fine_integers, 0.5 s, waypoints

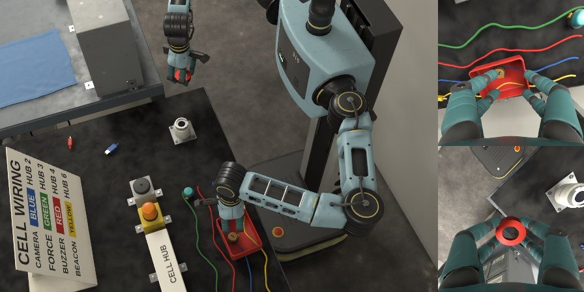R 393 -174 1032, 0 0 -100, 64 76 0, 29, tips 18 -23 130, 19 22 130, -19 23 130, -19 -24 131. L 417 318 1004, 0 0 -100, -22 -97 0, 41, tips 19 28 131, 19 -29 131, -19 -27 131, -19 28 131. Base. Camera 621 884 2344, -16 -50 -85, -94 33 -2
39334,-17419,103178,10782,29494,8,2852,1850,-2290,12982,1857,2181,13035,-1857,2252,13037,-1857,-2375,13060,41681,31787,100358,31206,-3512,51,4055,1857,2812,13096,1857,-2864,13122,-1857,-2729,13071,-1857,2783,13066,0,0,0

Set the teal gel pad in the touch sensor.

39408,-17479,103177,10782,29501,16,1356,1797,-1289,12683,1957,288,12336,-1757,250,12335,-1757,-273,12354,47031,23300,100777,24001,-20245,45,4021,1857,2824,13096,1857,-2827,13117,-1857,-2731,13080,-1857,2750,13074,-10,15,2
